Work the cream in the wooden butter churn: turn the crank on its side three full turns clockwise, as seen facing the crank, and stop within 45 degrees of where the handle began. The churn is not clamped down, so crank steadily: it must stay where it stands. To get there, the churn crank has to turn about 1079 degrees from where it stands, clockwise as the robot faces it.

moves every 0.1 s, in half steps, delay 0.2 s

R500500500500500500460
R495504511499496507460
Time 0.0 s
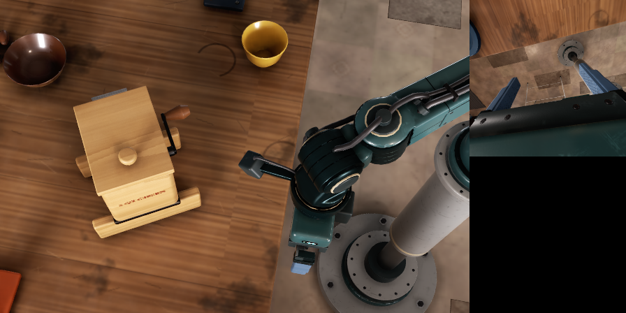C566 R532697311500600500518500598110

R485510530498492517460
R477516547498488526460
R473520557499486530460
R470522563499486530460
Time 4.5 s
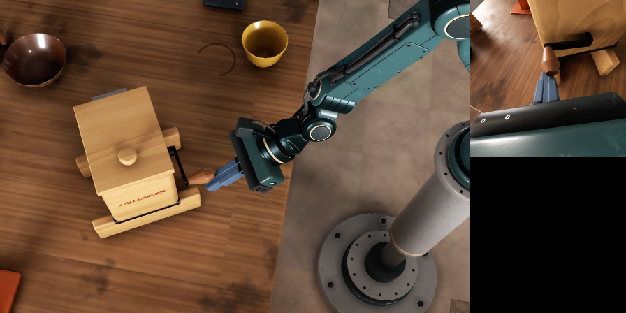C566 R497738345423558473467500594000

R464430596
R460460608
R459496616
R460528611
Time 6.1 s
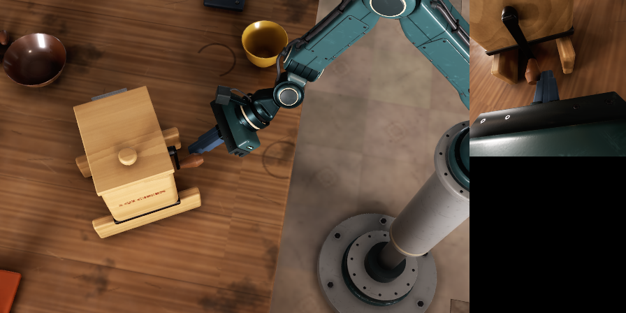C566 R490761363423557473467500594000

R526414423
R518394446
R507382479
R495380509
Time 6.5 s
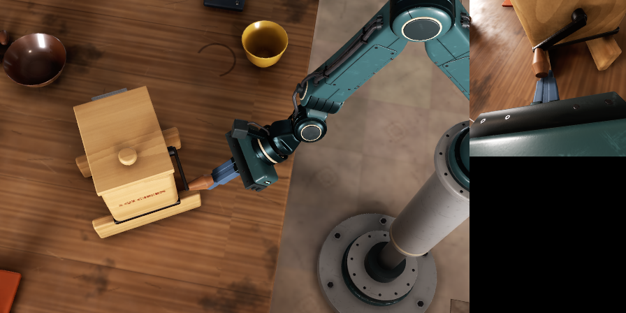C566 R496749346423557473467500594000

R481390543
R472406570
R464432593
R460458608
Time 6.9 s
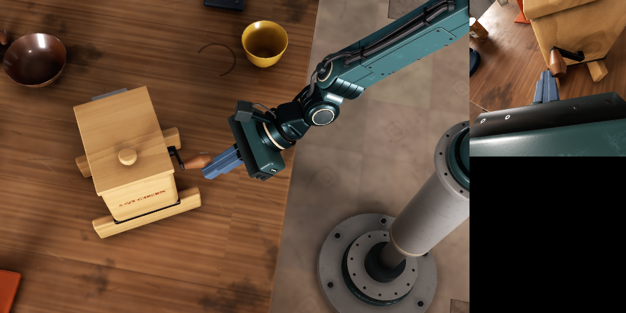C566 R494726351423558473467500594000

R460494614
R460524611
R463558597
R469584581
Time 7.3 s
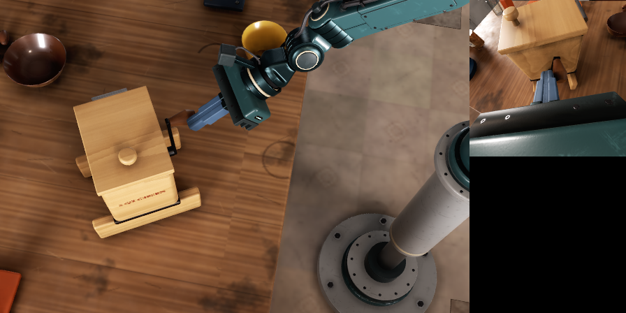C566 R488722368423558473467500594000

R481606551
R492616523
R504618490
R515610461
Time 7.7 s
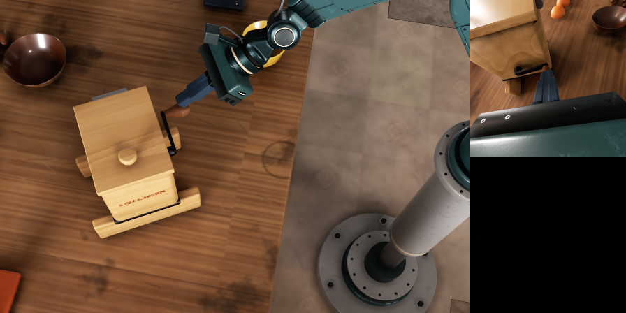C566 R483738382423557473467500594000

R527594429
R533570410
R538538393
R540508389
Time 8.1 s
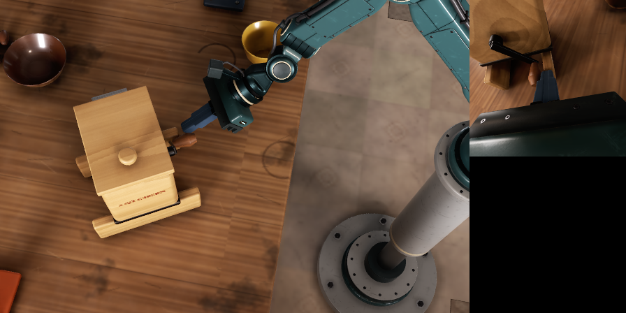C566 R486757374423557473467500594000

R540472389
R536444402
R529416420
R517396444
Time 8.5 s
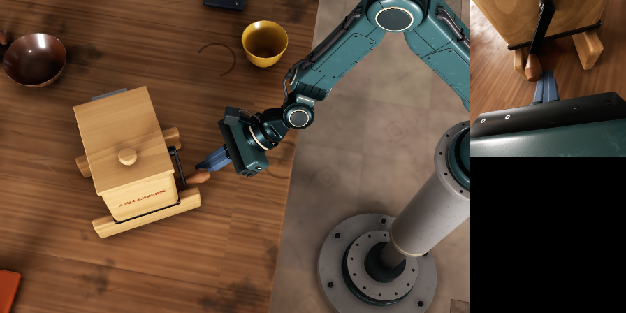C566 R493758354423557473467500594000

R505384477
R494380506
R481386540
R473402569
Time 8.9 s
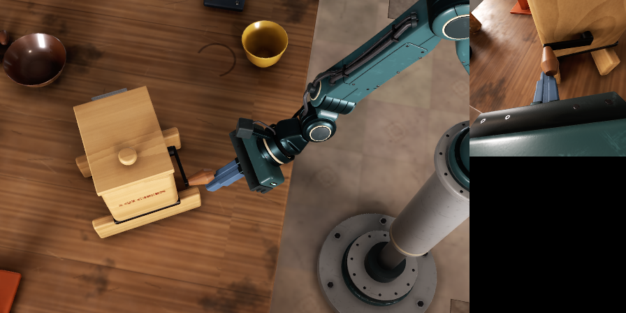C566 R497739345423558473467500594000

R464428593
R460454608
R459492613
R459522610
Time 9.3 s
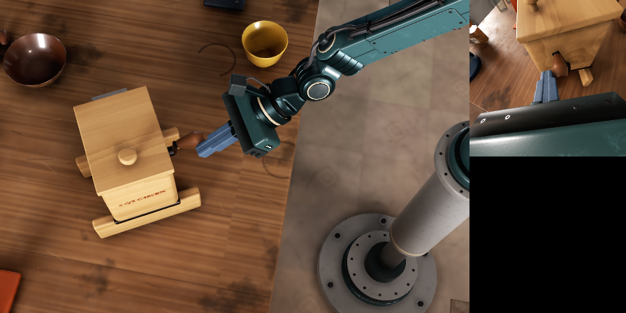C566 R492722357423558473467500594000

R464550596
R472564578
R481566551
R489556531
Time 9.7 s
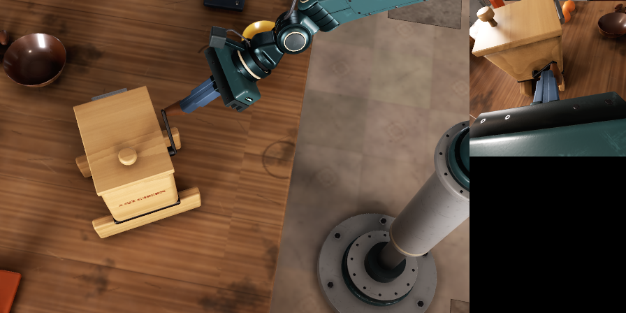C566 R484729378423558473467500594000

R496534513
hold
hold
hold
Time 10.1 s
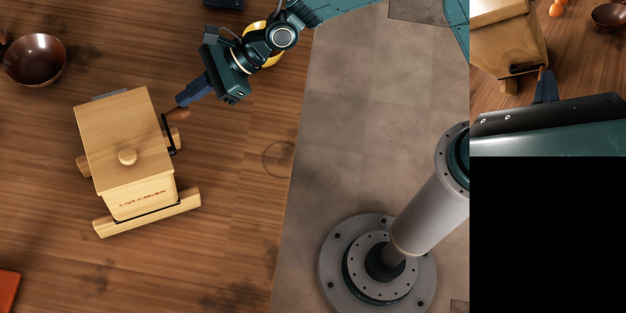C566 R483736382423557473467500594000

R514484505501500496540
R530464509504500490540
R550436517508500480540
R558420520511500471540
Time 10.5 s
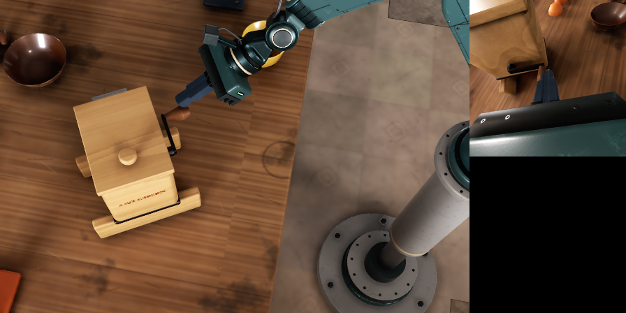C566 R485733383424559473467500594000

R561406523512500467540
R557402521512500464540
R547410517511500469540
R533428512508500474540
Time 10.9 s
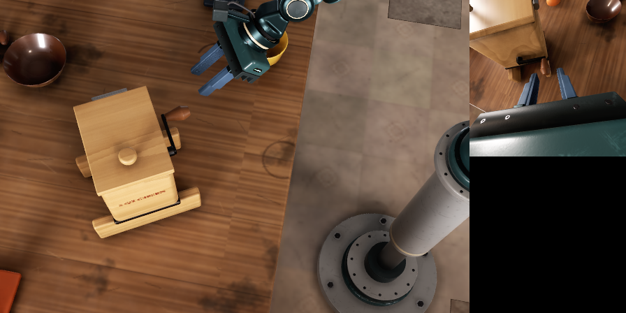C566 R495719386435573477467500594052

R517456505504500484529
hold
R500498500501500499500
R500500500
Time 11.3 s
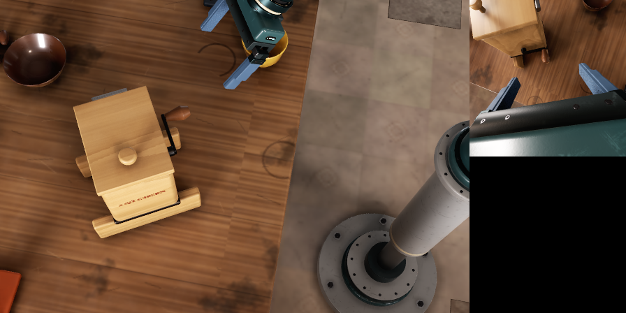C566 R501707389447582481467501594110

hold
hold
hold
hold
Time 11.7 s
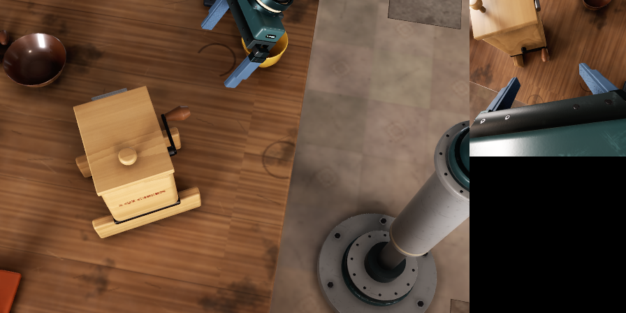C566 R501707389447583481467500594110

hold
hold
hold
hold
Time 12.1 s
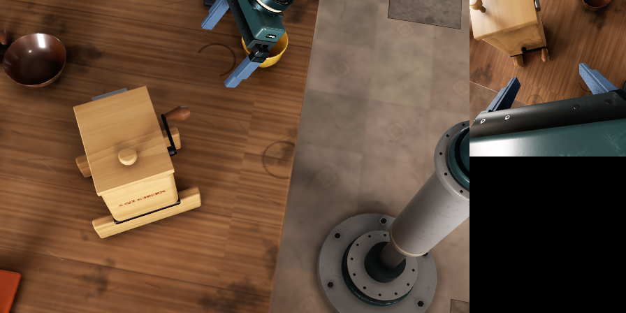C566 R501707389447583481467500594110

hold
hold
hold
hold
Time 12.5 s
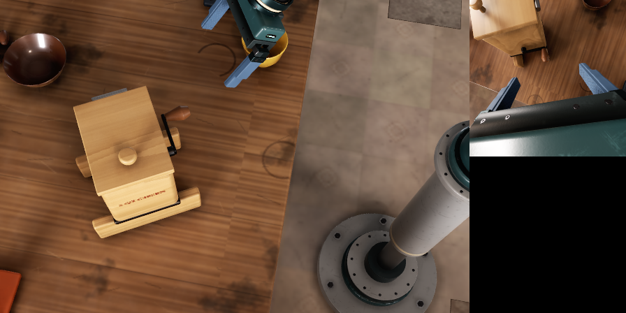C566 R501707389447582481467500594110

hold
hold
hold
hold
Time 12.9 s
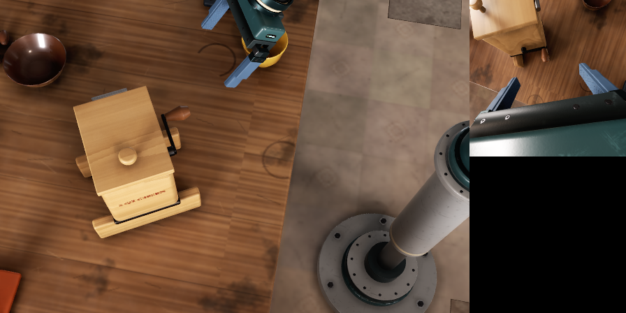C566 R501707389447582481467500594110

done
